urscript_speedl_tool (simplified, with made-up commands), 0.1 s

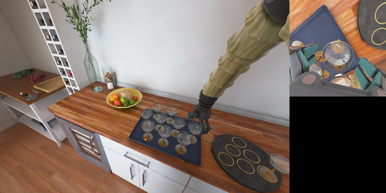R 328 553 487, -1 100 0, 28 1 -96, 112. Base. Camera 695, 0 56 83, 100 0 0

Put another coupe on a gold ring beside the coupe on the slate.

speedl(in_tool([0.004, 0.003, 0.112, 0.00, 0.00, 0.00]), a=5)
rq_move(0)
set_base([0.000, 0.000, 0.00])
